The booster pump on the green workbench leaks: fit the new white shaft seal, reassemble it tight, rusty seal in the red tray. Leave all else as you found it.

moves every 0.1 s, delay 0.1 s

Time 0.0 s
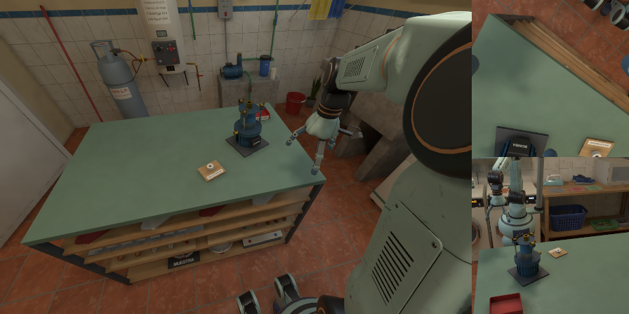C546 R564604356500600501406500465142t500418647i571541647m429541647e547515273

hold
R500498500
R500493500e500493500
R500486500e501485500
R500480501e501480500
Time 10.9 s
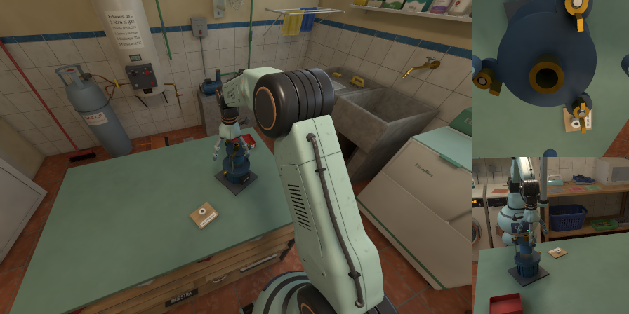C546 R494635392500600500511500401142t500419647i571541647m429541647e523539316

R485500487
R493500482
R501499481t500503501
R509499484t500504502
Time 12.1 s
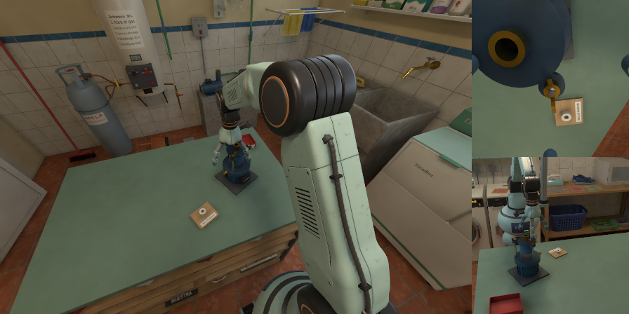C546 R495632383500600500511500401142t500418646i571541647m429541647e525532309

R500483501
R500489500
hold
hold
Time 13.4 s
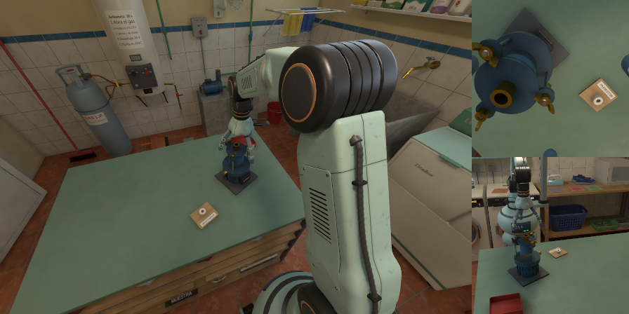C546 R506623381500600500443500418142t500418646i571541647m429541647e531527304

R502511500499505500500
hold
hold
hold
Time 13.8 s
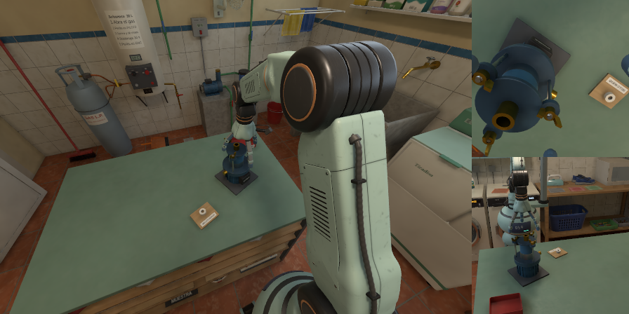C546 R508627381500600500433499426142t500418646i571541647m429541647e531528305

R494505502
R489512503
R491519502
R497520502
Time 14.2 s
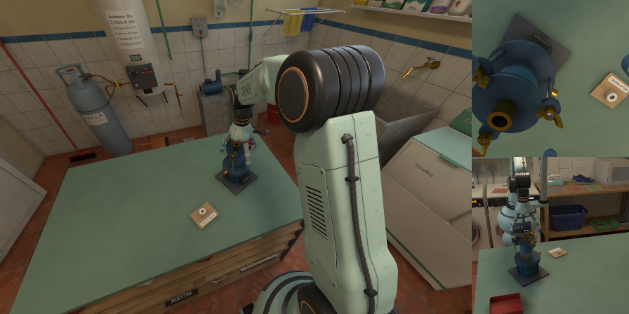C546 R505630382500600499433499425142t500418646i571541647m429541647e530529307

R502513508
R504505515
R500501517
R494500516
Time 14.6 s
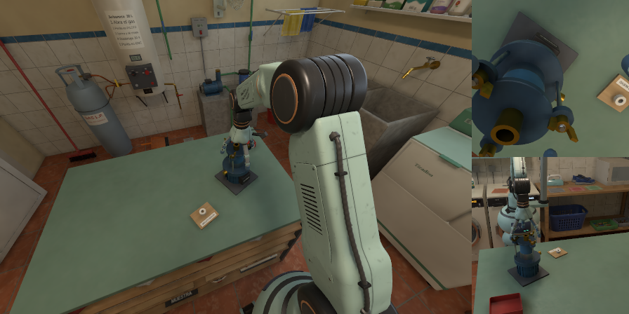C546 R506635387500600499434499425142t500418646i571541647m429541647e529533311

R488499511
R483500506
R482500498501499500500
R484500491
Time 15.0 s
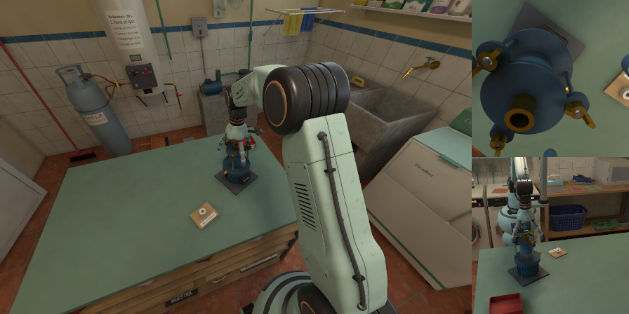C546 R501635390500600499433499426142t500416646i571541647m429541647e526536315

R490499485
R496500481t500503502
R505500482t500504502
R513500486t500504502
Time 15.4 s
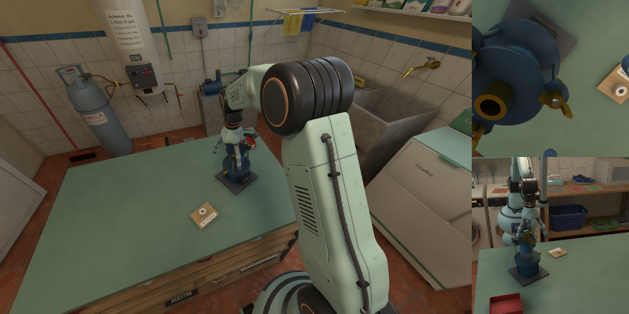C546 R498635384500600500434500425142t500416646i571541647m429541647e525534311

R517499493t500504502
R519500500t500502501
R516499509t500499500
R511500515t500496498
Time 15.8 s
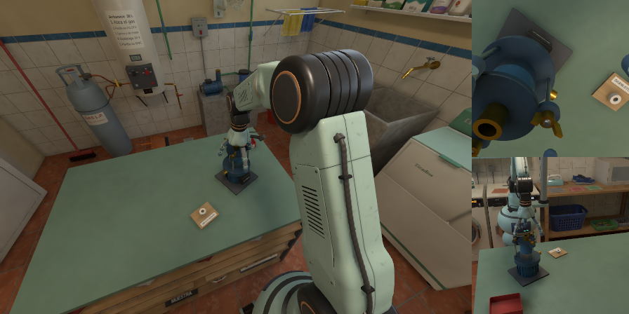C546 R504634382499600500434500425142t500423649i571541647m429541647e528531309

R503500519t500494497
R496500519t500492497
R488500515t500493497
R482500508
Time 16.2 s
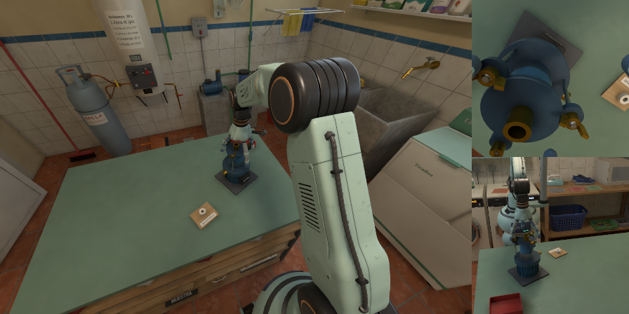C546 R505634389500600500433500426142t500418647i571541647m429541647e528534313

R481500500t500498499
R483500492t500501500
R489500486t500503501
R496500482t500505502
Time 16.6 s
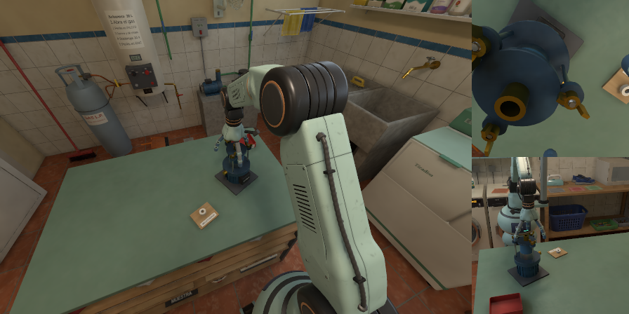C546 R498634388500600500433500425142t500413644i571541647m429541647e525536313

R504500482t500506503
R512500485t500506503
R518500491t500505502
R519500499t500502501
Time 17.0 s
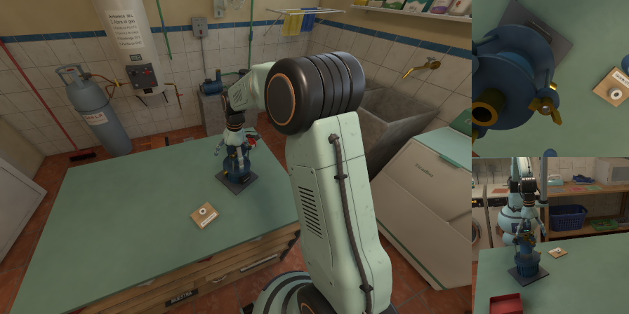C546 R500634382500600501435500424142t500419647i571541647m429541647e527531309

R517500508t500499500
R512500514t500496499
R505500518t500494498
R498500519t500493497
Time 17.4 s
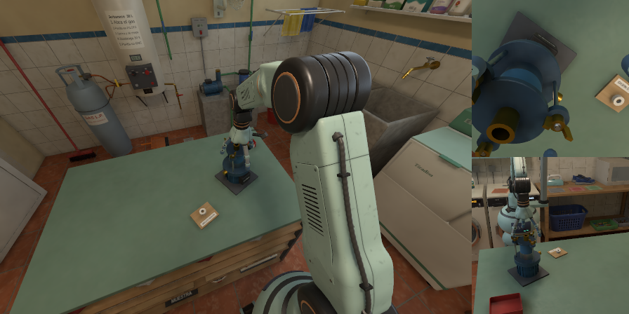C546 R506634385500600500434500425142t500423649i571541647m429541647e529532310

R489500516t500493497
R483500510
R481500501
R483500494
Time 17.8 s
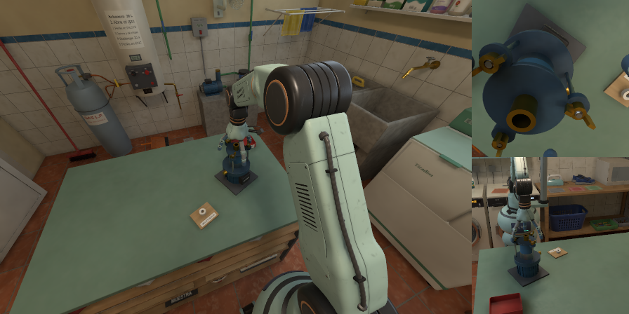C546 R502634390500600500433500426142t500414645i571541647m429541647e527536314

R488500487t500503501
R494500483t500504502
R502500482t500506502
R510500484t500507503
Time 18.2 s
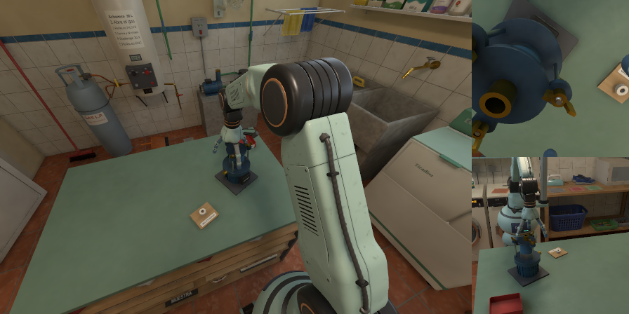C546 R497634385500600501434500425142t500414645i571541647m429541647e525534311

R518500489t500506502
R520499497
R518500506
R513500513t500497499
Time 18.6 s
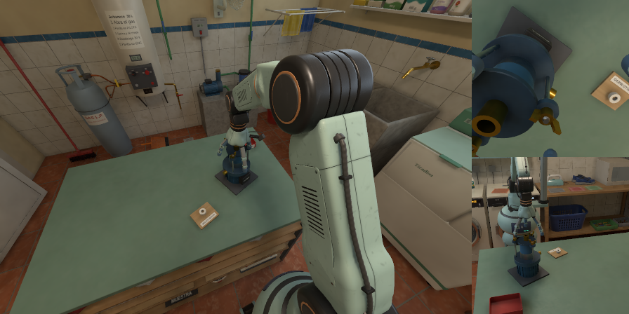C546 R504634382499600500434500425142t500423648i571541647m429541647e528531308

R506500517t500495499
R499500519t500493498
R491500517t500493498
R484500512
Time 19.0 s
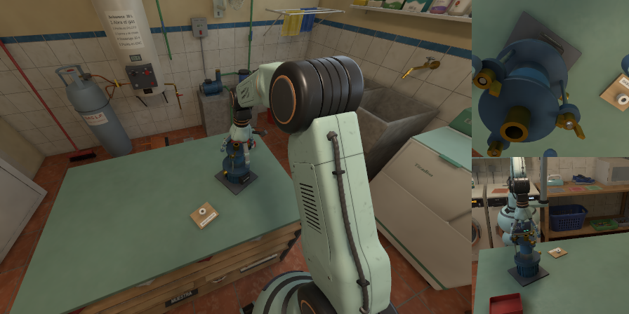C546 R505634389500600500433500425142t500419647i571541647m429541647e528534312

R483500502t500499500
R485500496t500501500
R493499499
R502498504t500501500
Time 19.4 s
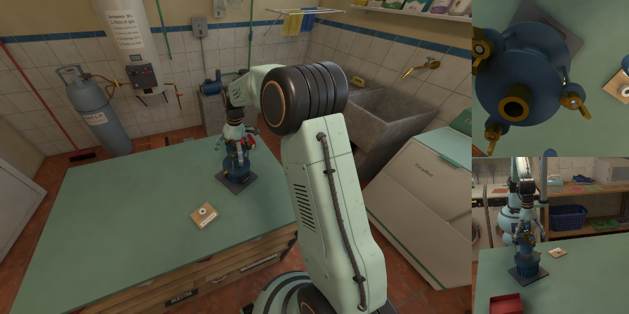C546 R499634390500600500434500425142t500417646i571541647m429541647e525536314

R504493504
R502487502
R500483500
R500483500
